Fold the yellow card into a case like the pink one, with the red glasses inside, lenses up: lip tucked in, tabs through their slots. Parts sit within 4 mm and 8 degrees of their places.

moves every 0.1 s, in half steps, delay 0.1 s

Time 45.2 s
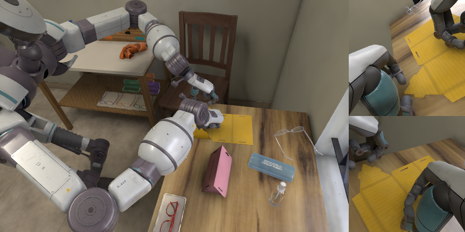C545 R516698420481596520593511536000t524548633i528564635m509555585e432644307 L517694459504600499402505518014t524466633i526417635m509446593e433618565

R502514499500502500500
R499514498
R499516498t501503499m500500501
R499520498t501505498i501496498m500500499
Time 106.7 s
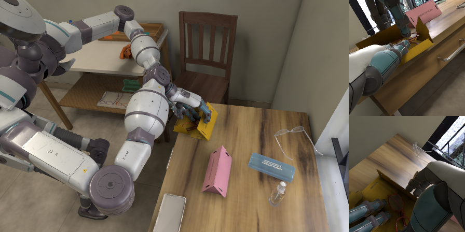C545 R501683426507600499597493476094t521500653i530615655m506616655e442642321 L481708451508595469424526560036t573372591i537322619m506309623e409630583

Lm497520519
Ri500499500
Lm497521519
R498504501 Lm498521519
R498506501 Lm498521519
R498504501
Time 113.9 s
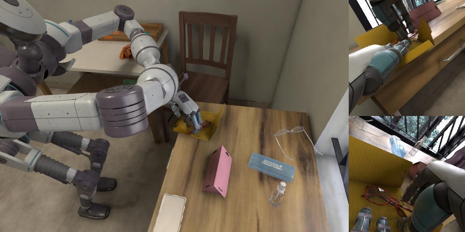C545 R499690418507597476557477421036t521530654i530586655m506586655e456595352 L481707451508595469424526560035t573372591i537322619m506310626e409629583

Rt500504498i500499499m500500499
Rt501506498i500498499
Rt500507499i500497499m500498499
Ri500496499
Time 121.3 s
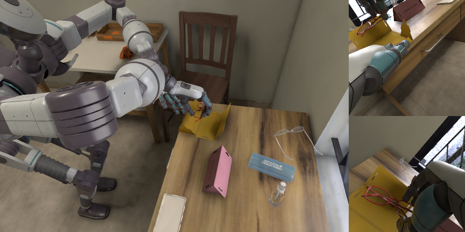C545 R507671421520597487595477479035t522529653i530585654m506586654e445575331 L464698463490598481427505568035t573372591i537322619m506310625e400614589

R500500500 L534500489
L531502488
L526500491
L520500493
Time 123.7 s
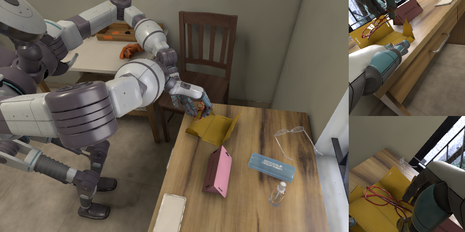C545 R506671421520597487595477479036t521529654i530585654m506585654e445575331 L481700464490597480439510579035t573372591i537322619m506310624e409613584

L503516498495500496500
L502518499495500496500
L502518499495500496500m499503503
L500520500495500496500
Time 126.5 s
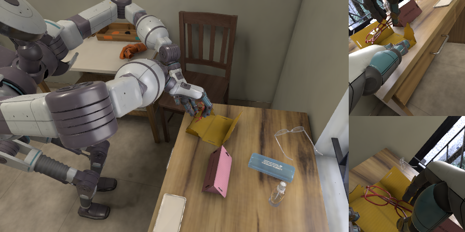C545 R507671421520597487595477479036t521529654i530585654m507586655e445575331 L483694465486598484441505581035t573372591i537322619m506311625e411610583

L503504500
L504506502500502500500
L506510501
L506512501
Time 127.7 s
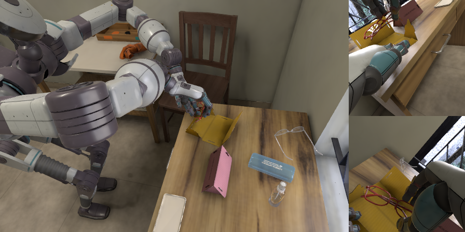C545 R507671421520597487595477479036t521529654i530585654m507586655e445575331 L485699464489597480442511581036t573372591i537322619m506308623e412614582

L500518500496500498500m500504504
L500520500496500498500m500505505
L498520501495500496500m499503504
Rt502506499m499498499 L500520500495500496500m499503504
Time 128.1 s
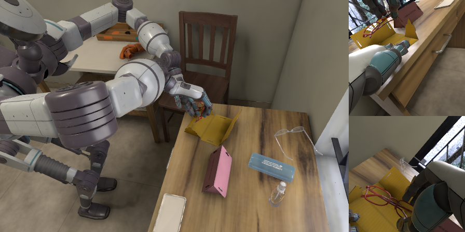C545 R506671421520597487595477479036t521529654i530585654m507586655e445575331 L485703464492597476443515581035t573372591i537322619m507310625e411616583

L500520500496500498500
L500520500497500500500m499502502e503506498
L500520500500500500500m499503503
L502518499500500500500
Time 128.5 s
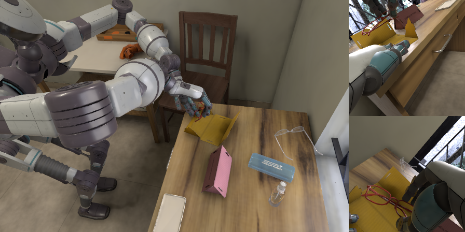C545 R506670421521597487595477479035t523529654i530585654m506585654e445575331 L485706463495596471443521580036t573372591i537322619m507308623e409619584

L502514499m498506507
Lm498508508
Lm498508509
Rt499506499 Lm498508509
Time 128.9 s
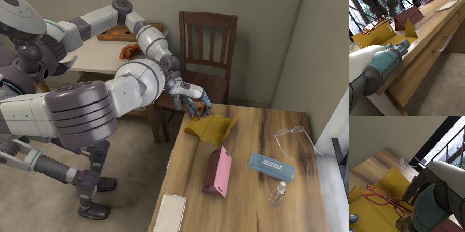C545 R506670421521597487595477479035t523529654i530585654m506585654e445575331 L485707463498595469444524579036t573372591i537322619m507308622e409620584

Lm498507508
L498502501m497508509
L498496501
L498490501506500508500m497509510
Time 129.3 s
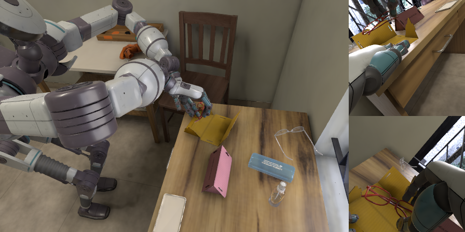C545 R506671421520597487595477479035t522529654i530585654m505586654e445575331 L485707463498595469444524579036t573372591i537322619m507308623e409620584

L497484502508500507500m498509510
L495480504509500508500
L494480505509500508500
L494480505510500507500m500504504
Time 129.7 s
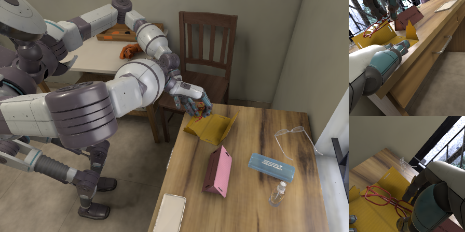C545 R506671421520597487595477479035t522529654i530585654m505586654e445575331 L485703464495596472443520580033t573372591i537322619m505314629e409618584

L494480505510500507500e506472498
L492478503510500507500m501501501e506472498
L492478503509500508500
L492480503509500508500m501500500
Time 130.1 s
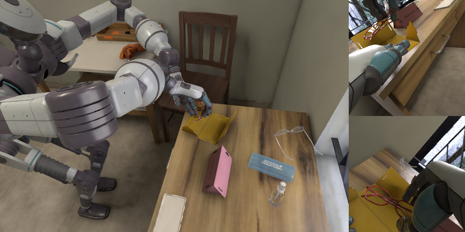C545 R507670421520597487595477479035t522529654i530585654m505586654e445575331 L483699465491597478442512581032t573372591i537322619m505316632e409613584

L494480505508500507500m501499499
L491486504m501498498
L492492503504500502500m501497497
Lm500496496
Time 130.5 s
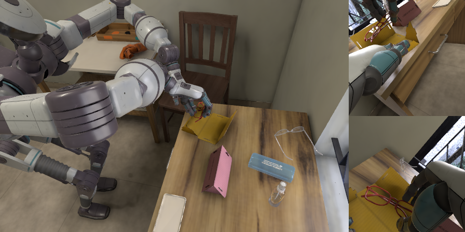C545 R507671421520597487595477479035t522529654i530585654m505586654e445575331 L481695466487598483442506581033t573372591i537322619m506315630e409611584

Lm500497496
L500500500
hold
hold
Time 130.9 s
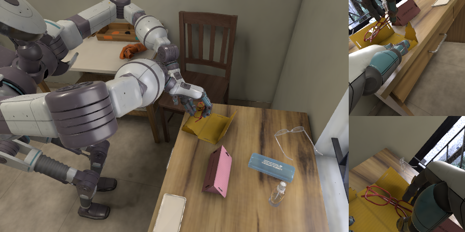C545 R507671421520597487595477479035t522529654i530585654m505586654e445575331 L481695466486598484442505581035t573372591i537322619m506311626e409610584

hold
hold
L494498505
L486496511
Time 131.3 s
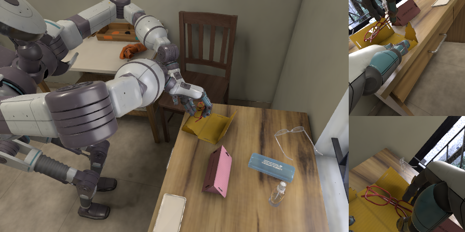C545 R506671421520597487595477479035t522529654i530585654m505586654e445575331 L480695466486598484442505581035t573372591i537322619m506311625e409610584

L477498515
L473502518
L481510515
L493514508
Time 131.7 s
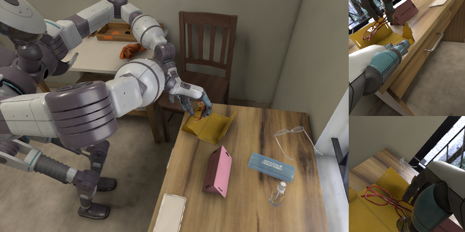C545 R506671421520597488595477479035t522529654i530585654m505586654e445575331 L476695469487598484442505581035t573372591i537322619m506311625e405611587

L504510499
L511504494
L512502493
L511504494
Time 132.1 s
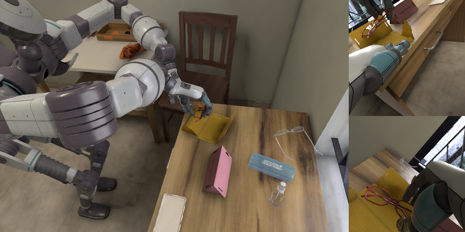C545 R507671421520597487595477479035t522529654i530585654m505586654e445575331 L477697469486598484442505581035t573372591i537322619m506311625e405612587

L509506496
L508508494497500500500
L508510494m500501501
L509512496499500498500m500501502
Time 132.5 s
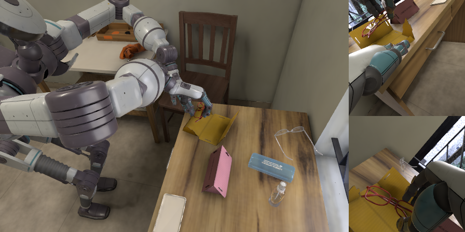C545 R506671421520597487595477479035t522529654i530585654m505586654e445575331 L479698468487598483442506581035t573372591i537322619m507310625e407612586

L509514496498500497500
L508514497495500496500e505502496
L506516495495500496500m499501502
L506518495495500496500
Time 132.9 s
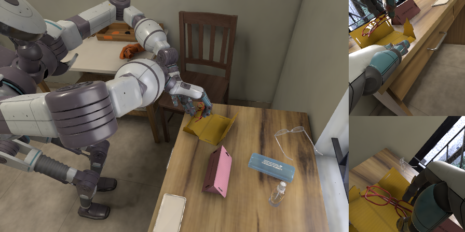C545 R506670421520597487595477479035t522529654i530585654m505586654e445575331 L481700467489597480442510581035t573372591i537322619m507310625e408613585

L505520496495500496500
L504520499495500496500m499505505
L504520499495500496500
L504522499495500496500m499504503
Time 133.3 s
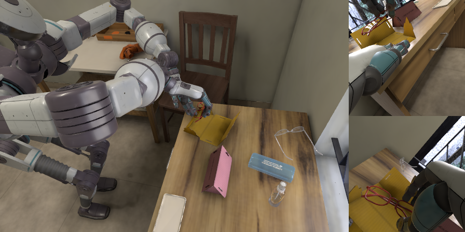C545 R506671421520597487595477479035t522529654i530585654m505586654e445575331 L482704466493597475443516580036t573372591i537322619m507309625e407615585

Rt499506499m501499500 L503522498495498496500m499502502
L504522495496496498500m498503503
L505516486498492501500
L507510480502490503500
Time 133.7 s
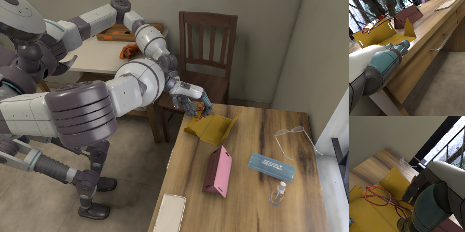C545 R506670421520597487595477479035t521530654i530585654m506586655e445575331 L483707465497595470442523578036t573372591i537322619m507308622e407619585

L507506477504488505500m497504505e527478487
L507506477504486505500e529482482
L504504479502488503500e523490485
L504504482502490503500m497506507
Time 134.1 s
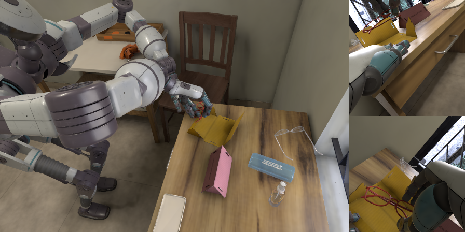C545 R506670421520597487595477479035t521530654i530585654m506586655e445575331 L484707460499595470435523573036t573372591i537322619m507307621e411616583

Lm498506507
Lm498507508
Lm498507508
Lm498507508
Lm498507508
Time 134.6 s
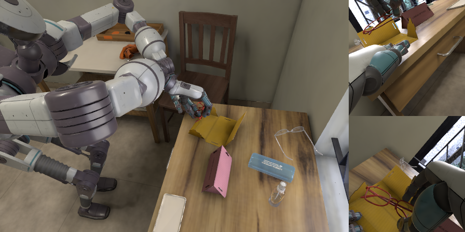C545 R506670421520597487595477479035t521530654i530585654m506586655e445575331 L485707458501595469433524571035t573372591i537322619m506309624e411617583

R502506499500504500500t501506499 Lm498507508
R504512499500510500500 Lm498507509
R506524498500516500500
R509530498499522498500 Lm498506507
R510534497499526498500 Lm498507507
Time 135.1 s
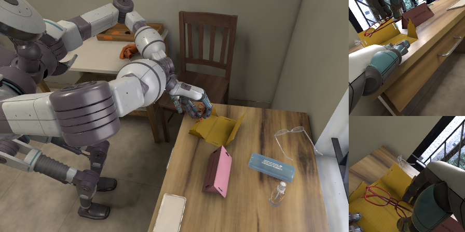C545 R507673421520597486594477473036t521530654i530585654m506586655e446577333 L485707458501595469433524571035t573372591i537322619m506309625e411617583

R510534497499526498500e520522540
R508526497499520498500 Lm498505506
R504516499499512498500 Lm498507507
R502508499500506500500 Lm498508508
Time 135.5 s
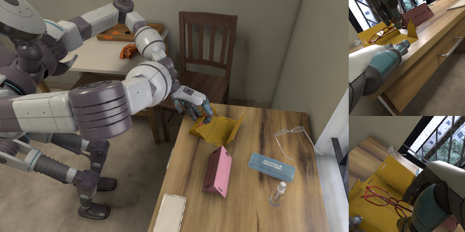C545 R508679420518597483587476458036t521530654i530585654m506586655e450582340 L485707458501595469433524571036t573372591i537322619m506309625e411617583

Lm498509508
Lm498508508
hold
Rt502506499 Lm498508509
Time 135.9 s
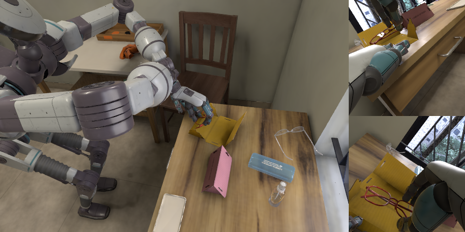C545 R509680420518597482586476455036t521530654i530585654m506586655e451583341 L485707458501595469433524571035t573372591i537322619m506310625e411617583

hold
R500500500 L500508500
R498498501
hold
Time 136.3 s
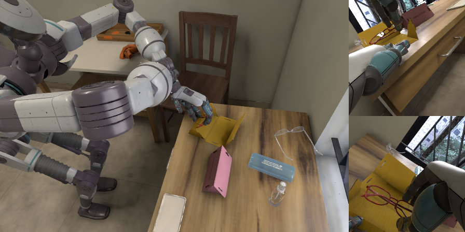C545 R508680420518597482586476455036t522530654i530585654m506586655e451582341 L485707458501595469433524571035t573372591i537322619m506310625e411617583

hold
hold
R501510502
R501520502
R500532500501498502500
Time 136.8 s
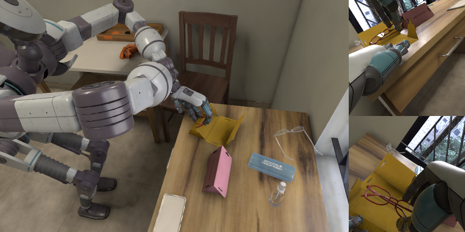C545 R508681420518597482586476455036t522530654i530585654m506586655e451583341 L485707458501595469433524571035t573372591i537322619m506310625e411617583

R500536500e504518499
R500534500501498502500e504514502
R500526500e504510505
R498520501
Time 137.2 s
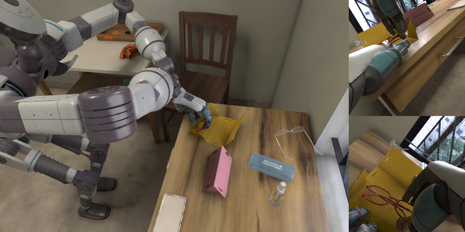C545 R508688420517597483587477456036t522530654i530585654m506586655e452586341 L485707458501595469433524571035t573372591i537322619m506310625e411617583

R500516503 Lm499509509
R501512502
R500508500
R500506500
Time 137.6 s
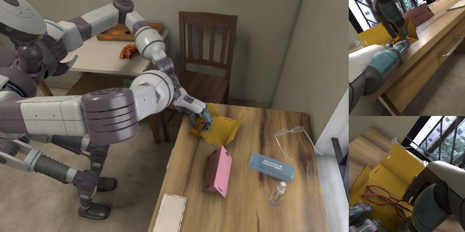C545 R508690420517597483587477456036t522530654i530585654m506586655e453588342 L485707458501595469433524571035t573372591i537322619m506311626e411618583

Rt500505499i500498500 Lm498508509
Rt500501500i500499500m500499500
R502502499t500499500i500500499m500501500
Ri500501500
Rt500499500m500501500
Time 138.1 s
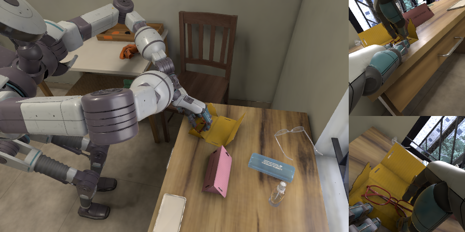C545 R508691420517597483587477456036t522529654i530586655m506586655e453589342 L485707458501595469433524571035t573372591i537322619m506310626e411618583

Rt500499500i500501500m500502500
Rt500497500i500503500m500503500
Rt500495500i500505500m500504500
Ri500504500
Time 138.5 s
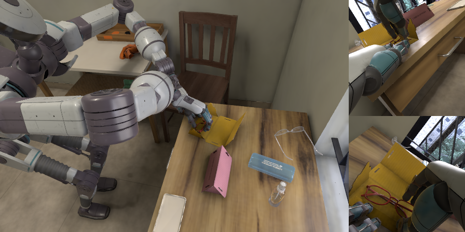C545 R508691420517597483587477456041t522527654i530588654m506589655e453589342 L485707458502595469433524571035t573372591i537322619m506310626e411618583

Rt500498500
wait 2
R503504500
R503510500
R503514500
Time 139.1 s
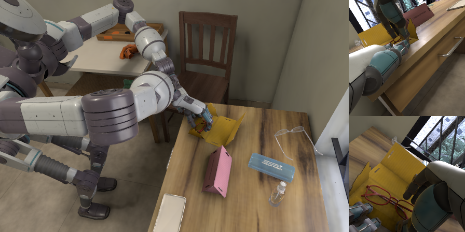C545 R508691420517597483587477456048t522524654i530592654m506592655e453589342 L485707458502595469433524571035t573372591i537322619m506310626e411618583

R502514499
R503512498 Lm498509508
R503510498
hold
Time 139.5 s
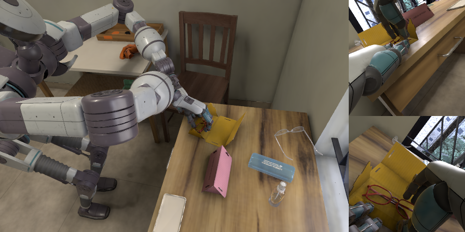C545 R508691420517597484587478456047t521525653i530592654m506592655e453590342 L485706458501595469433524571035t573372591i537322619m506310626e411618583

Lm499510510
Rt501499500 Lm499508509
hold
Lm499509510
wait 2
Rt501499500 L500500500
L500494500
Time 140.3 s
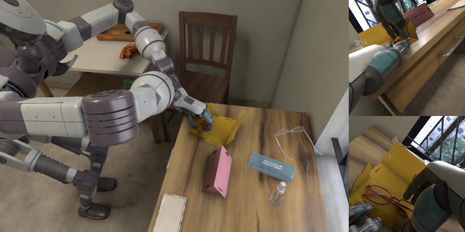C545 R508691420516597484587478456047t521524653i530592654m506592655e453590342 L485707458501595469433524571035t573372591i537322619m506311626e411618583

L500492500
L500494500m499506506e508486494
L503498500
Rt501499501 Lm500503503
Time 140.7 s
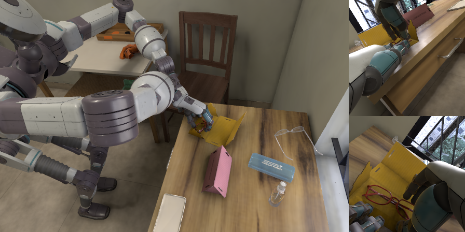C545 R508691420516597484587478456047t521524653i530592654m506592655e453590342 L485704458500595470433523571033t573372591i537322619m505315631e411616583

L504506499
Rt502499501 L503510500m500501502
L502514499m500501501
L502518499
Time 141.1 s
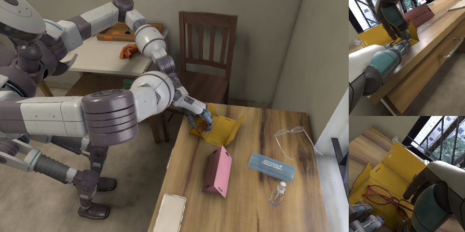C545 R508691420516597484587478456047t521524653i530592654m506592655e453589342 L485705458500595470433522571033t573372591i537322619m506314630e412615582

Lm499500499
Rt502498501
Lm498501501
Rt502497500
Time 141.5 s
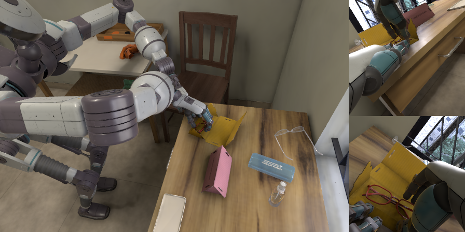C545 R508691420516597484587478456047t521525653i530592654m506592655e453589342 L485706458501595469433524570034t573372591i537322619m507312627e412617582

hold
L502498499m498502502
L502490499
Rt502497501 L502488499m498501502
